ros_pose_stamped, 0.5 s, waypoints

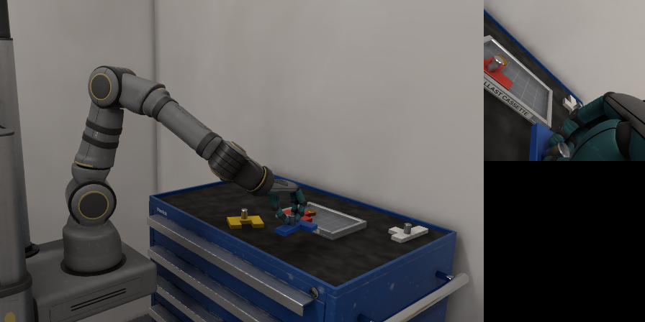R 370 -340 69, 30 -9 -95, 91 -26 31, 8, tips 13 28 104, 19 48 105, 5 49 105. Base. Camera -371 -1009 437, 64 73 -24, 75 -66 3
pose: {position: {x: 0.3697, y: -0.3397, z: 0.0685}, orientation: {x: 0.787, y: 0.596, z: 0.095, w: 0.127}}
gripper: {position: 0.0085}
thumb: {thumb_x: 0.0131, thumb_y: 0.0279, thumb_z: 0.1040}
index: {index_x: 0.0195, index_y: 0.0485, index_z: 0.1049}
middle: {middle_x: 0.0046, middle_y: 0.0494, middle_z: 0.1054}
base: {forward: 0.0000, left: 0.0000, turn_left: 0.000}

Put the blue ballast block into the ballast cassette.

pose: {position: {x: 0.3799, y: -0.3336, z: 0.0830}, orientation: {x: 0.790, y: 0.593, z: 0.095, w: 0.127}}
gripper: {position: 0.0000}
thumb: {thumb_x: 0.0142, thumb_y: 0.0447, thumb_z: 0.0980}
index: {index_x: 0.0181, index_y: 0.0407, index_z: 0.1021}
middle: {middle_x: 0.0044, middle_y: 0.0399, middle_z: 0.1007}
base: {forward: 0.0001, left: 0.0000, turn_left: 0.000}
